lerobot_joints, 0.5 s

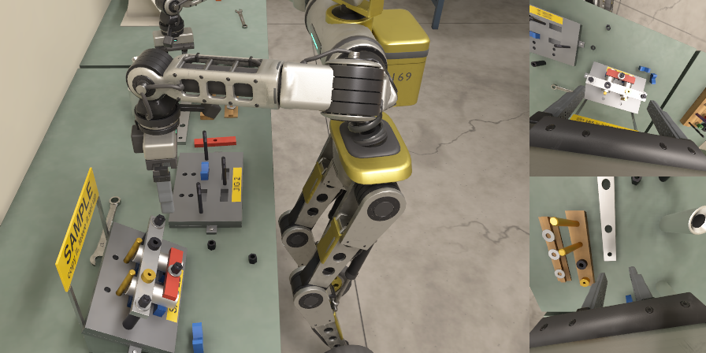R joints 87 67 -95 95 -92 82 -69, 444 -372 108, 0 0 -100, 99 12 0, 40. L joints -30 127 33 90 121 -88 19, 436 378 310, 0 0 -100, 0 100 0, 110. Torso joints 433. Base. Camera 355 1099 924, -9 -76 -65, -99 12 0
{"right_j1.pos": 86.9, "right_j2.pos": 67.1, "right_j3.pos": -95.4, "right_j4.pos": 95.0, "right_j5.pos": -91.8, "right_j6.pos": 82.0, "right_j7.pos": -68.9, "right_grip.pos": 36, "left_j1.pos": -29.9, "left_j2.pos": 126.5, "left_j3.pos": 32.9, "left_j4.pos": 90.0, "left_j5.pos": 121.1, "left_j6.pos": -87.6, "left_j7.pos": 18.9, "left_grip.pos": 100, "t1.pos": 433.3, "forward.pos": 0.0, "left.pos": 0.0, "turn_left.pos": 0.0}

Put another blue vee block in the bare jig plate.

{"right_j1.pos": 83.1, "right_j2.pos": 67.0, "right_j3.pos": -93.9, "right_j4.pos": 70.2, "right_j5.pos": -89.4, "right_j6.pos": 80.0, "right_j7.pos": -97.8, "right_grip.pos": 36, "left_j1.pos": -30.0, "left_j2.pos": 126.6, "left_j3.pos": 32.9, "left_j4.pos": 90.0, "left_j5.pos": 121.1, "left_j6.pos": -87.6, "left_j7.pos": 18.9, "left_grip.pos": 100, "t1.pos": 433.3, "forward.pos": -0.1, "left.pos": 0.0, "turn_left.pos": 0.0}
